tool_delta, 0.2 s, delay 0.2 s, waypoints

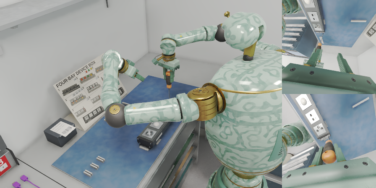R 99 687 1137, 0 100 0, -70 -1 72, 33. L -64 619 1064, 50 73 46, -68 0 73, 55. Base. Camera 904, -4 56 83, 100 8 0

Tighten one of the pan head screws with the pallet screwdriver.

R501500499500500394467 L501500500500501499500 B500500500
